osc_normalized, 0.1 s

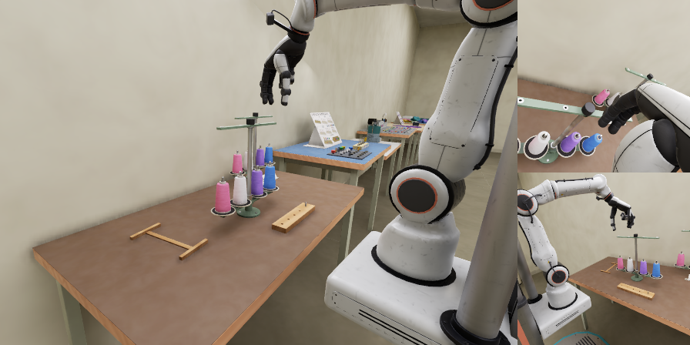R 542 -87 464, 1 -1 -100, 91 -42 1, 93, tips 21 9 176, 34 123 178, 9 123 178, -14 57 94, -30 55 85. Base. Camera -11 640 458, 62 -73 -27, -76 -65 3

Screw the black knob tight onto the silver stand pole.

[-0.005, -0.001, -0.009, 0.000, 0.000, 0.000, -0.36, 0.000, 0.000, 0.000, 0.000, 0.000, 0.000, 0.000, 0.000, 0.000, 0.000, 0.000, 0.000, 0.000, 0.000, 0.000, 0.000, 0.000, 0.000]
